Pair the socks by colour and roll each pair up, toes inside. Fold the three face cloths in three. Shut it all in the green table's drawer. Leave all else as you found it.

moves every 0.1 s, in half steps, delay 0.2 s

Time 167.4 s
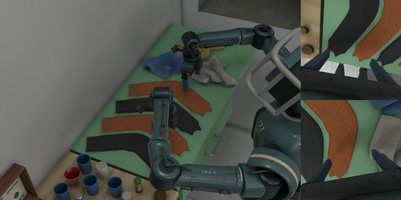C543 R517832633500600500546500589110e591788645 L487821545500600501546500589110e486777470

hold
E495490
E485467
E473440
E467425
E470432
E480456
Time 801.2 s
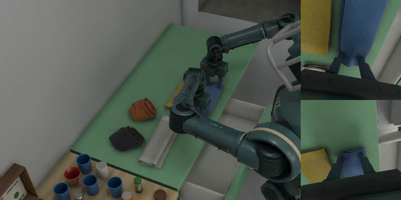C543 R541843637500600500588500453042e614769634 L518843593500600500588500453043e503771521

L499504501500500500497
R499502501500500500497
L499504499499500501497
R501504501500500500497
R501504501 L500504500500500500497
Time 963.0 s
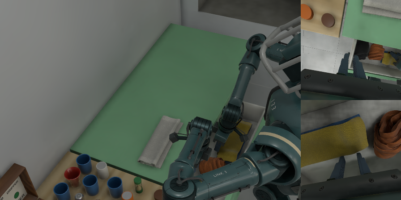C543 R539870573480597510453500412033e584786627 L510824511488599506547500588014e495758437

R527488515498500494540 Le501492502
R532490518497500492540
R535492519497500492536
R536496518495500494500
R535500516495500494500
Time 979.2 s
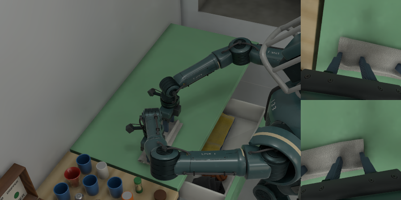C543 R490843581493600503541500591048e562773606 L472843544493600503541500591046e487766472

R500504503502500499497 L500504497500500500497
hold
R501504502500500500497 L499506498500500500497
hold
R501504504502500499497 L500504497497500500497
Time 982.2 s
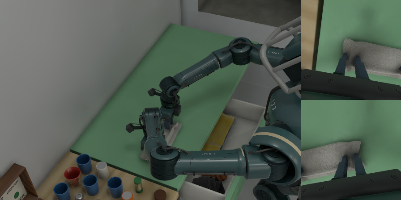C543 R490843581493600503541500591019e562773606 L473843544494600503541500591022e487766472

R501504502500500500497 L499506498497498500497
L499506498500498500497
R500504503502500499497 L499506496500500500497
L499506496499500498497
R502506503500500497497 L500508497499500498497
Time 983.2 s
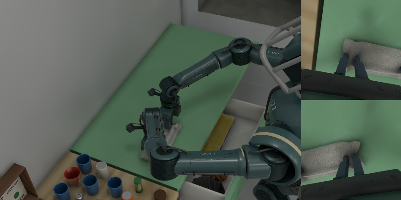C543 R490843581493600503541500591014e562773606 L473843544493600504541500591020e487766472

R498506497500500500497 L502508503500500500497e499506506
R498508494500500500497 L504508505500500500497
R498506494 L504506505499500498497
R498506494499500498497 L502508506499500498497
R497506492 L502508506500500500497
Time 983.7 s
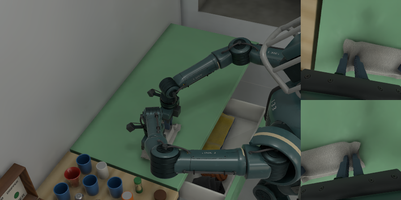C543 R489843580493600503541500591012e562773605 L473843545493600503541500591019e487765473

R497506492 L504508505500500500497
R497506492 L504508505500500500497
R498506494 L505508506499500498497
R498508494 L505508506500500497497
R498508494 L504508505502500499497
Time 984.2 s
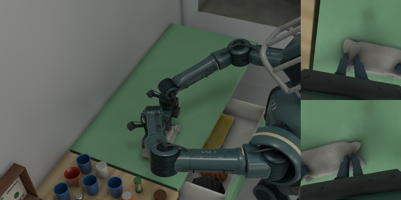C543 R489843579493600503541500591010e561773603 L473843546493600503541501591019e487765474

R498506494 L502508503500500500497
L502508503500500500497
R499508496 L502508503500500500497
L501508502500500497497
L501508502500500497497
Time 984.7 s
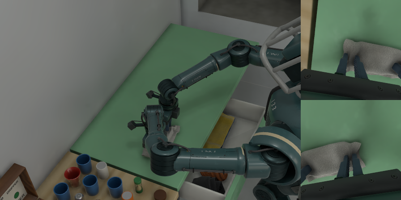C543 R488843578493600503541500591010e560773603 L474843547493600503541500591018e487765475

L501508502500500500497
hold
hold
L500508500502500499497
hold
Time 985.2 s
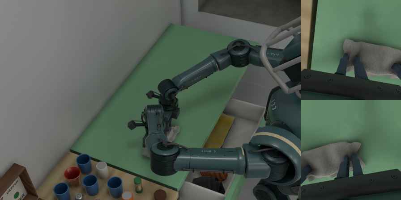C543 R488843578493600503541500591010e560773602 L474843547493600503541501591018e487765475

hold
hold
hold
R500506497500500500497 L500508500499500498505
hold
R499508498 L501508502500502500505
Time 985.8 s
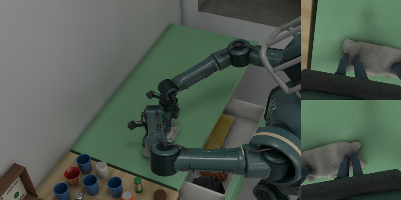C543 R488843578493600503541500591010e560773602 L474843547493600503541500591017e487766475

hold
L500508500500500500505
R499506498499498498497
R499506498499498498505
R500508500500500500505
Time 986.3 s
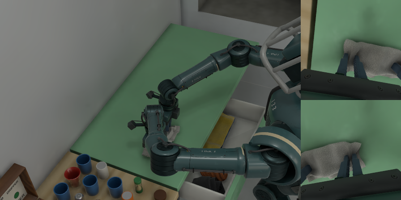C543 R488843578493600503541500591009e560773602 L474843548493600503541500591017e487766475

hold
hold
R503506508499500498522
R507506515
R505506514
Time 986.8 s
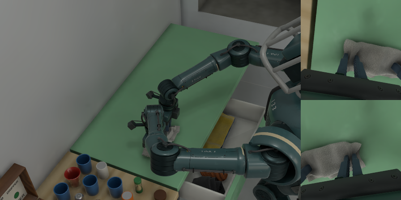C543 R488843578493600503541500591009e560773602 L474843547493600503541500591017e487766475

hold
R501506502
hold
hold
hold
R504506509500500500522
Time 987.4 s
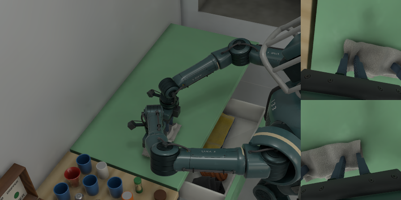C543 R489843580493600503541500591030e561773604 L474843548493600503541500591017e487766475

R508506517
R505504514
hold
R500504500
hold
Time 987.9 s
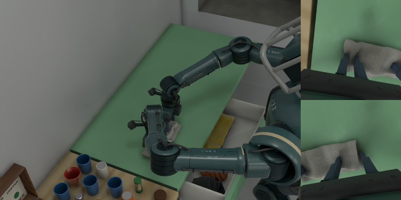C543 R490844582493600503541500591052e563773606 L474843548493600503541500591017e487766475

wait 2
R500492500
R499482498
R497476500
R497476500
R498484501
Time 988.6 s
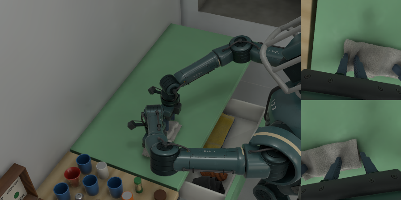C543 R490841582493600503541500591052e563772606 L474843548493600503541500591017e487766475

R500496500
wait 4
R498502501
hold
R497502500
hold
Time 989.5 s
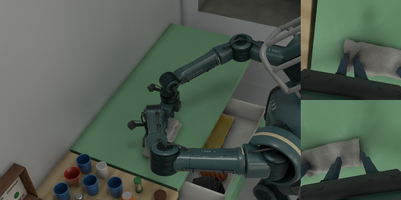C543 R490838582493600503541500591052e563770607 L474843548493600503541500591017e487765475

hold
hold
R495504496502500499503
R492508493502500496500
R491510492
R491508492500500497500
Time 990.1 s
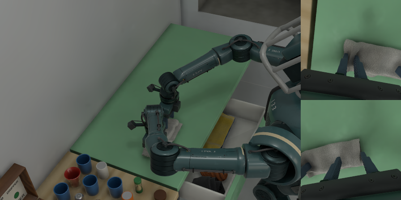C543 R489839581494600503541500591055e562770605 L474843548493600503541500591017e487765475

hold
hold
R498500501
hold
hold
R498506501
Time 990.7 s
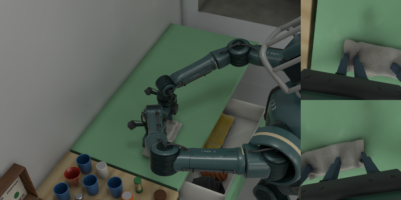C543 R488840580496600504541498591055e560772602 L474843548493600503541500591017e487766475

R498512501
R500516500
R500518500
R500516500500500500497
R500514500500500500509
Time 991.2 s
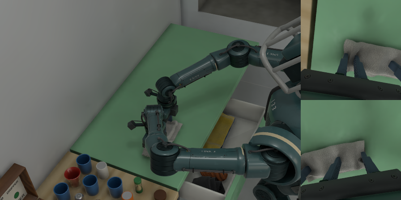C543 R488842580496600504541498591055e560773601 L474843548493600503541500591017e487765475

hold
hold
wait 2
R498508501502500499497
hold
R500508500500500500497
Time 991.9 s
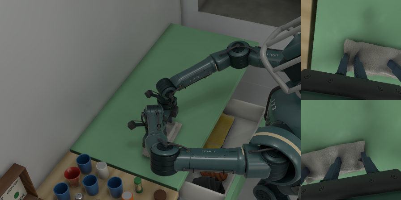C543 R488844580495600504541499591054e560774601 L474843548493600503541500591017e487766475

R501508502500500500497
R501508502502500499497
R500508503502500499497
R500508503499500498497
R501508502499500498497
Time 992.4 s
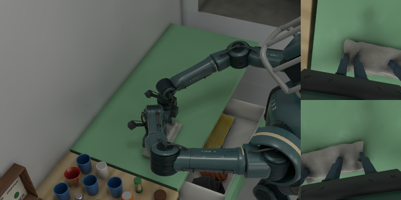C543 R488844580495600504541498591047e560774601 L474843547493600503541500591017e487766475

R501508502502500499497
R500508500502500499497
R500508500502500499497
R501510502500500500497
R501508502500500500497
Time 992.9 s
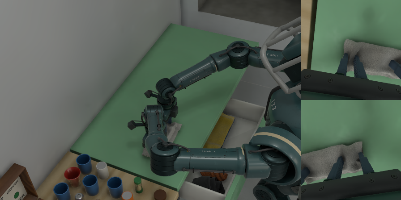C543 R488844580496600504541498591041e560774601 L474843548493600503541500591017e487766475

R500508503502500499497
hold
R500508500500500500497
hold
R501508502499500498497
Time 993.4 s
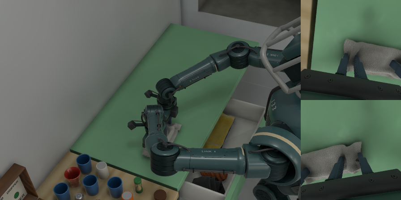C543 R488844580495600504541498591036e560774601 L474843547493600503541500591017e487766475

hold
R501510502502500499497
hold
R500508500500500500497
hold
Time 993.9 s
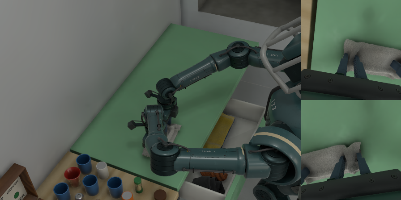C543 R488844580495600504541498591032e560774601 L474843547493600503541500591017e487766475

R500508503500500497497
hold
R501510502500500500497
hold
R501508502502500499497
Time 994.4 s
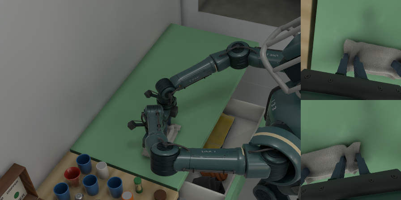C543 R487844580496600504541498591029e560774601 L474843548493600503541500591017e487766475

R500508500502500499497
R500510500500500500497
R500510500500500500497
R500508500500500497497
R499508498500500497497
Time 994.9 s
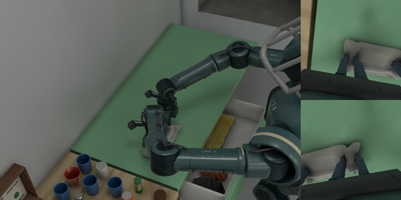C543 R487844580495600504541499591027e560774601 L474843548493600503541500591017e487766475

R498510497500500500497
R498510497500500500497
R499510496500500500497
R499510496500500500497
R499510496500500500497
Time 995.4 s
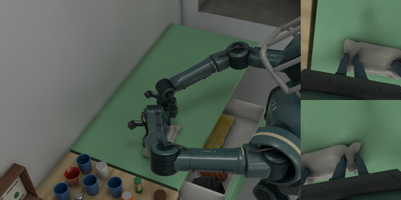C543 R487844579496600504541498591026e559774600 L474843548493600503541500591017e487766475

R498510494499500498497
R498510494499498498497
R499510496500498500497
R499510496500500500497
R499510496499500498497
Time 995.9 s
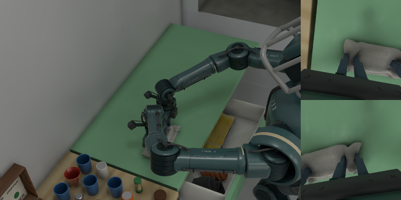C543 R487844579496600504541498591025e559774600 L474843548493600503541500591017e487766475

R499510496499500498497
R499510496500500500497
R500510497500500500497
R500510497500500500497
R499510498499500498497
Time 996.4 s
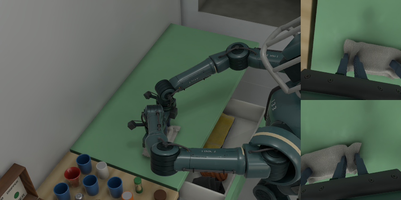C543 R487844578496600504541498591024e559774599 L474843548493600503541500591017e487766475

R499510498499500498497
R500510497500500500497
R500510497500498500497
R499510498499498498497
R499510498499500498497
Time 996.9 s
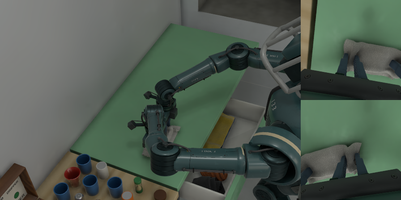C543 R487844578495600505541498591024e559774599 L474843548493600503541500591017e487766475

R500510497500500500497
R500510497500500500497
R499510498500500500497
R499510498499500498505
hold
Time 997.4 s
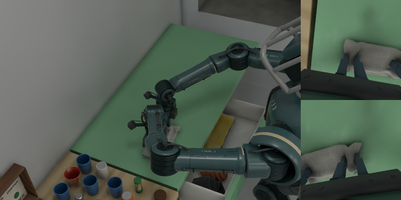C543 R487844578496600505541498591024e559774599 L474843548493600503541500591017e487766475

R502510499500500500505
hold
R500510500500500500505
hold
hold
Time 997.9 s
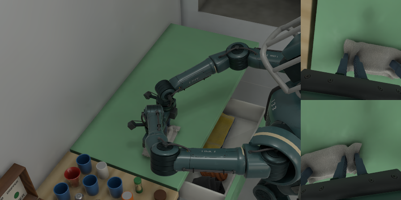C543 R487844578495600504542498591022e559774599 L474843548493600503541500591017e487766475

R500508500 L502506499
R500504500499498498500 L502504499
R502500499499498498505 L500498500499500498505
R503494500500500500505 L500492500
R503488500500500500505 L501486502500500500505
R504484502499500498505 L503482500500500500505
R505480504498500501505 L503478500500500500505
R508476504498500501505 L506476501
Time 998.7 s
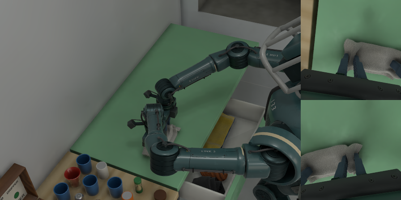C543 R487842578495600504541498591019e559773600 L474841548493600503541500591015e487765475

R516474505500500500505 L512476503500500500505
R525474506502500499505 L521474504
R534474509 L532474506
R540474510500502500500 L539476505500502500500e502478503
R543482510 L542482508
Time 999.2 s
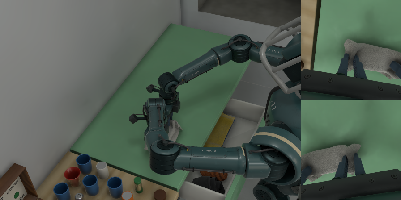C543 R491835579495600503541499591017e562768605 L477834548493600503541500591015e487762474

R543490510 L542490508
R543496510 L542496508
R543496510 L541496511497502500500
R544496512500502497500 L541496511
R545496513 L543496510
